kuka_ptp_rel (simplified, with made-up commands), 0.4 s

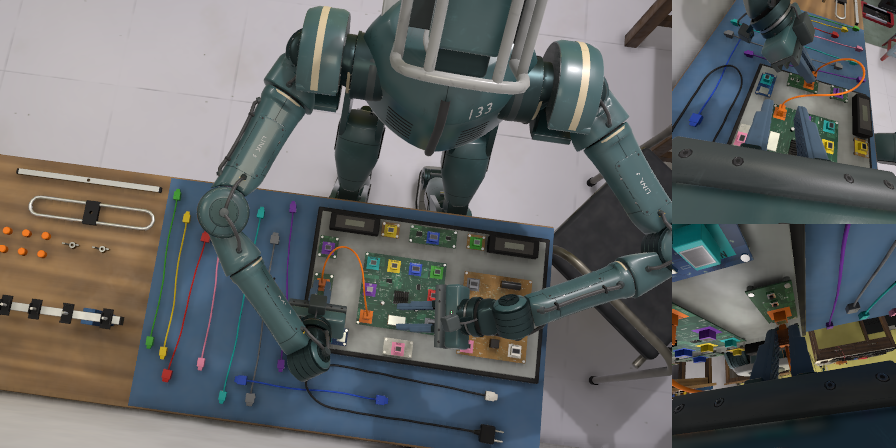R joints 85 25 -105 68 -58 106 -138, 414 -162 62, -70 -1 -71, 1 -100 0, 13. L joints 81 44 -89 107 112 -38 142, 456 2 160, 8 -82 -57, -100 -9 -1, 26. Torso joints 317. Base. Camera 565 -121 1420, -21 -2 -98, -15 99 1

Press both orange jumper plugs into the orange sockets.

R: PTP_REL {A1 -1.24, A2 -0.61, A3 -0.22, A4 -1.25, A5 -0.76, A6 -0.65, A7 -0.89}
R: GRIP(0.0)
L: PTP_REL {A1 -0.04, A2 -0.10, A3 0.03, A4 -0.18, A5 0.08, A6 -0.07, A7 -0.10}
